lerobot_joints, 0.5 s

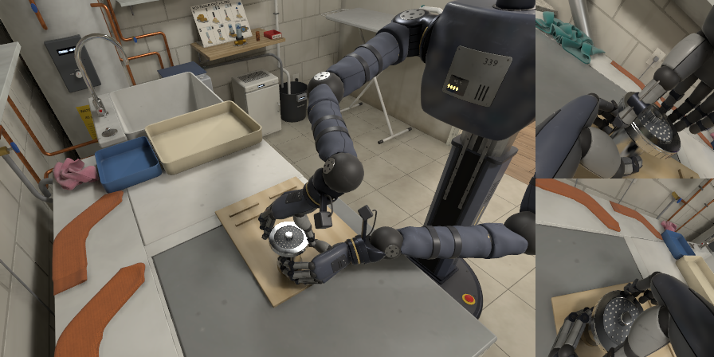R joints 77 2 -85 60 41 -99 107, 651 -30 127, 1 0 -100, 64 -77 1, 95, tips 14 -8 124, 21 102 126, 3 103 125, -13 98 121, -27 98 105. L joints 23 9 -37 79 1 -16 100, 648 -30 69, 39 -88 -28, -91 -41 0, 46, tips 16 -16 124, 21 -77 125, 4 -78 125, -13 -76 122, -28 -72 109. Torso joints 759. Base. Camera 904 351 684, -38 -67 -64, -84 54 -8
{"right_j1.pos": 77.4, "right_j2.pos": 1.5, "right_j3.pos": -85.0, "right_j4.pos": 60.4, "right_j5.pos": 41.0, "right_j6.pos": -99.2, "right_j7.pos": 106.7, "right_grip.pos": 99, "right_thumb_x.pos": 13.9, "right_thumb_y.pos": -7.9, "right_thumb_z.pos": 124.0, "right_index_x.pos": 21.5, "right_index_y.pos": 101.7, "right_index_z.pos": 125.6, "right_middle_x.pos": 3.4, "right_middle_y.pos": 103.1, "right_middle_z.pos": 125.2, "right_ring_x.pos": -12.7, "right_ring_y.pos": 97.6, "right_ring_z.pos": 121.3, "right_little_x.pos": -27.5, "right_little_y.pos": 98.2, "right_little_z.pos": 105.3, "left_j1.pos": 22.8, "left_j2.pos": 9.3, "left_j3.pos": -36.8, "left_j4.pos": 79.2, "left_j5.pos": 1.0, "left_j6.pos": -16.3, "left_j7.pos": 100.0, "left_grip.pos": 48, "left_thumb_x.pos": 15.9, "left_thumb_y.pos": -15.7, "left_thumb_z.pos": 124.4, "left_index_x.pos": 21.2, "left_index_y.pos": -76.6, "left_index_z.pos": 125.4, "left_middle_x.pos": 4.2, "left_middle_y.pos": -77.7, "left_middle_z.pos": 125.4, "left_ring_x.pos": -12.6, "left_ring_y.pos": -76.3, "left_ring_z.pos": 121.6, "left_little_x.pos": -27.9, "left_little_y.pos": -71.7, "left_little_z.pos": 109.4, "t1.pos": 758.5, "forward.pos": 0.0, "left.pos": 0.0, "turn_left.pos": 0.0}

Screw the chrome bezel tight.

{"right_j1.pos": 77.4, "right_j2.pos": 20.6, "right_j3.pos": -86.3, "right_j4.pos": 80.9, "right_j5.pos": 47.7, "right_j6.pos": -65.2, "right_j7.pos": 58.9, "right_grip.pos": 100, "right_thumb_x.pos": 14.4, "right_thumb_y.pos": -14.7, "right_thumb_z.pos": 121.9, "right_index_x.pos": 21.4, "right_index_y.pos": 108.5, "right_index_z.pos": 122.6, "right_middle_x.pos": 4.3, "right_middle_y.pos": 109.4, "right_middle_z.pos": 124.3, "right_ring_x.pos": -12.7, "right_ring_y.pos": 109.6, "right_ring_z.pos": 120.1, "right_little_x.pos": -28.0, "right_little_y.pos": 108.1, "right_little_z.pos": 100.1, "left_j1.pos": 22.7, "left_j2.pos": 9.3, "left_j3.pos": -36.8, "left_j4.pos": 79.4, "left_j5.pos": 1.1, "left_j6.pos": -16.4, "left_j7.pos": 100.1, "left_grip.pos": 33, "left_thumb_x.pos": 15.2, "left_thumb_y.pos": -52.8, "left_thumb_z.pos": 113.4, "left_index_x.pos": 20.7, "left_index_y.pos": -54.2, "left_index_z.pos": 120.3, "left_middle_x.pos": 4.5, "left_middle_y.pos": -63.8, "left_middle_z.pos": 121.5, "left_ring_x.pos": -11.8, "left_ring_y.pos": -71.7, "left_ring_z.pos": 120.9, "left_little_x.pos": -27.9, "left_little_y.pos": -70.2, "left_little_z.pos": 109.4, "t1.pos": 758.1, "forward.pos": -0.1, "left.pos": 0.0, "turn_left.pos": 0.0}
